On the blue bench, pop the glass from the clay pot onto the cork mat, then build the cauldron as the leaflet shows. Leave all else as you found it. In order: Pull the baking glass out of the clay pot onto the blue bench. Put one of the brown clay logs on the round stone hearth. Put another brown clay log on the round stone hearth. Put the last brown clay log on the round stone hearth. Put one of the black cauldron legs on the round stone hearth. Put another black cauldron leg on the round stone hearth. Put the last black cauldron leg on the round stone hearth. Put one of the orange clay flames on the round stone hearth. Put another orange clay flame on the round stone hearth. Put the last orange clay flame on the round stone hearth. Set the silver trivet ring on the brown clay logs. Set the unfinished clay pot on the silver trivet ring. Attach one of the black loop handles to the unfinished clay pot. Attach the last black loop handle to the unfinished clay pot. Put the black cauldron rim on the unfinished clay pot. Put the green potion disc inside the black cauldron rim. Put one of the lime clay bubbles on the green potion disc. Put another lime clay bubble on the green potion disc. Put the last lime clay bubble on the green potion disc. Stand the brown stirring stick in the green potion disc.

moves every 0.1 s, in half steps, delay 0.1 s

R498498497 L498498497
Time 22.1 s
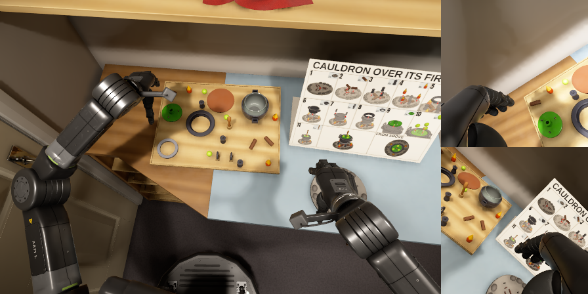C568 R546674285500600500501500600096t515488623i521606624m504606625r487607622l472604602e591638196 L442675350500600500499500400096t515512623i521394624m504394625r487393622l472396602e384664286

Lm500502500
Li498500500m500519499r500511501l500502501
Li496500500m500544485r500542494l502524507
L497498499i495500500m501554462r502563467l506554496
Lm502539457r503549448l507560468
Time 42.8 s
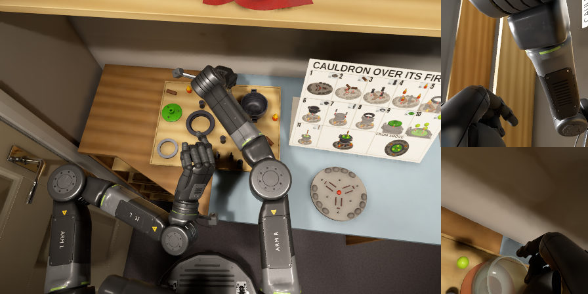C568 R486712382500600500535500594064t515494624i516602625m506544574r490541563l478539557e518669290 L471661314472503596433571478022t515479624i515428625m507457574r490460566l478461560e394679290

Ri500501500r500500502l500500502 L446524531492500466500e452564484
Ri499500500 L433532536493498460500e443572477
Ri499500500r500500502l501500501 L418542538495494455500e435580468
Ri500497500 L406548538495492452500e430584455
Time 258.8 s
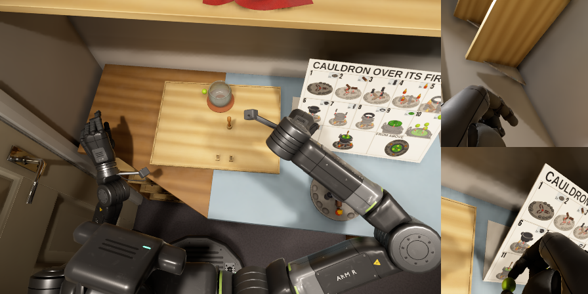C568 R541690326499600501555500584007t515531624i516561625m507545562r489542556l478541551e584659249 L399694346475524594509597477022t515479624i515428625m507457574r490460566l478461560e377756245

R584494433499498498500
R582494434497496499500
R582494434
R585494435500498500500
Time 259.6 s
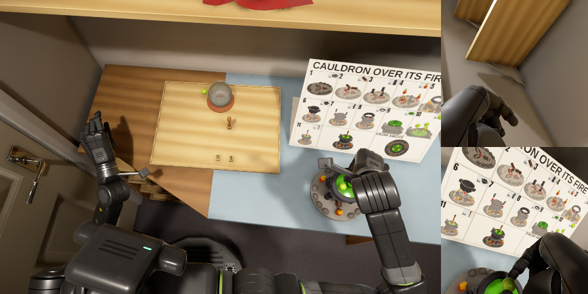C568 R575688300499600500552500586007t515531624i516561625m507545562r489542556l478541551e588687221 L399694346475524594509597477022t515479624i515428625m507457574r490460566l478461560e377756245

R532544475
R513538490
R502524499
R498510501
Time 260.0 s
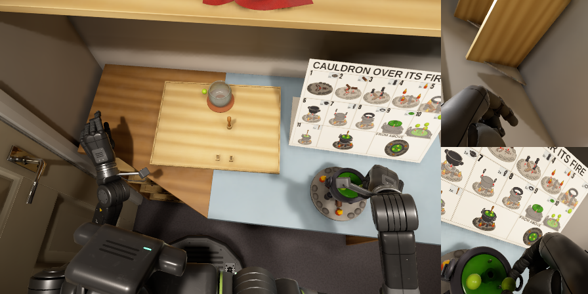C568 R584697293500600500551500586007t515531624i516561625m507545562r489542556l478541551e585694211 L399694346475524594509597477022t515479624i515428625m507457574r490460566l478461560e377756245

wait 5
R497498502
hold
R497498502
hold
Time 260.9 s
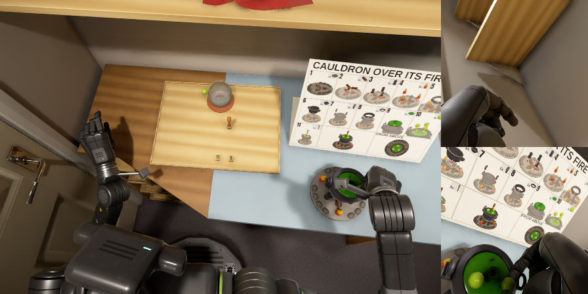C568 R583698293500600500551500586007t515531624i516561625m507545562r489542556l478541551e585695210 L399694346475524594509597477022t515479624i515428625m507457574r490460566l478461560e377756245

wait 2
R497502502
R495504503
R497506502
R498504501
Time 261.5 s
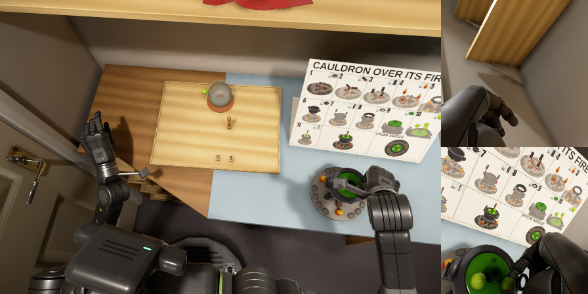C568 R583699294500600500551500586007t515531624i516561625m507545562r489542556l478541551e585695210 L399694346475524594509597477022t515479624i515428625m507457574r490460566l478461560e377756245

R498504501
R498504501
R498504501
R498504501t501509498i501492498
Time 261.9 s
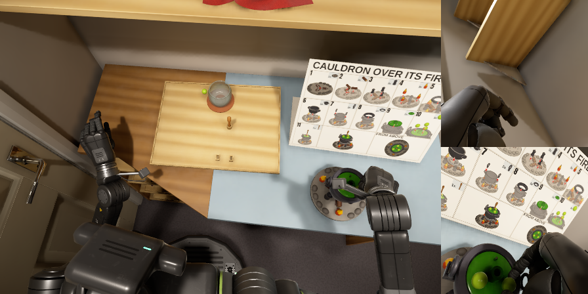C568 R583700294500600500551500586007t515531624i516561625m507545562r489542556l478541551e585695209 L399694346475524594509597477022t515479624i515428625m507457574r490460566l478461560e377756245

Rt500503499i500497499
Rt500499500i500501500
Ri500501500
Rt500498500i500502500
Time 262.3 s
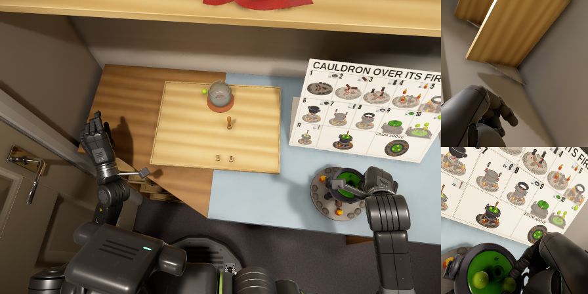C568 R583701294500600500551500586009t515530624i515562625m507545562r489542556l478541551e584695209 L399694346475524594509597477022t515479624i515428625m507457574r490460566l478461560e377756245

Rt500498500i500502500
Rt500496500i500505500m500500502r500499501l500499501
Rr501497503l501498503
Rm500498507r500498506l501498505
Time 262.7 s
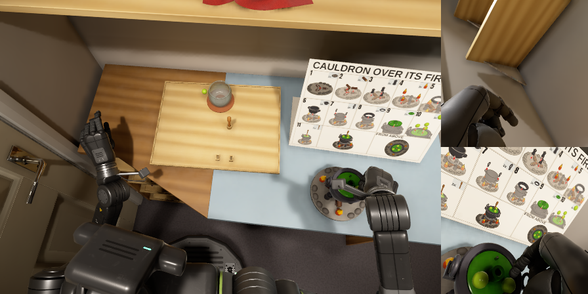C568 R583701294500600500551500586014t515527624i516566625m507545563r490542557l478541552e584695209 L399694346475524594509597477022t515479624i515428625m507457574r490460566l478461560e377756245

Rm500498508
Rm500499507r500500503
Rm499501504r500500502l500500502
Rm499500502r500500502
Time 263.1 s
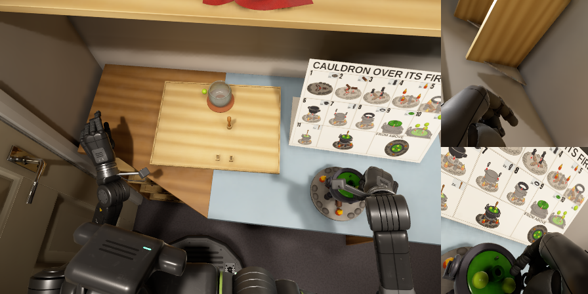C568 R583701294500600500551500586015t515525624i516568626m507543572r490540562l479539557e584695209 L399694346475524594509597477022t515479624i515428625m507457574r490460566l478461560e377756245

Rm500501502r500500502l500500502
Rr500500502
R497494499r500500502l500500502
R497476499
R493458504
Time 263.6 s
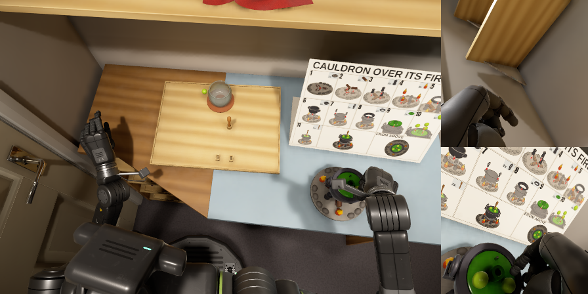C568 R583700294500600500551500586016t515525624i516568626m507544574r490540565l478539559e585695209 L399694346475524594509597477022t515479624i515428625m507457574r490460566l478461560e377756245

R473452520499496498500
R450460538498494497500l501500500
R426480556499494494500
R413500566498494492500
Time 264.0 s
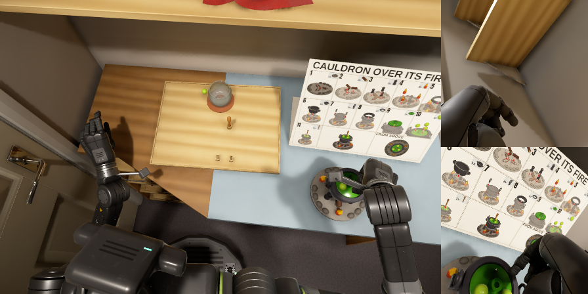C568 R578692298501600500549500587016t515525624i516568626m507544574r490540566l478539560e587689216 L399694346475524594509597478022t515479624i515428625m507457574r490460566l478461560e377756245

R408508572498492492500
R408508572498490492500
R405510571499490491500
R405510571498490489500e482432596
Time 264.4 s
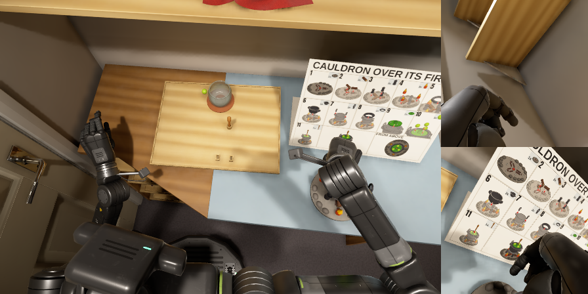C568 R557694314508600498543499590016t515525624i516568626m507544574r490540566l479539560e588672238 L399694346475524594509597477022t515479624i515428625m507457574r490460566l478461560e377756245

R408508569497488490500
R408506569498488489500
R406510568498488489500
R406510568499488491500e441456601
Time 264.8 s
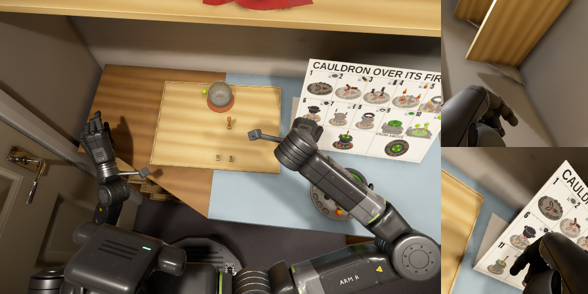C568 R540696328515599497536498593016t515525624i516568626m507544574r490540566l479539560e583662255 L399694346475524594509597477022t515479624i515428625m507457574r490460566l478461560e377756245

R406508568499488491500e433460596
R407508567498488489500e426464591
R407508567498488489500
R407510567498488489500
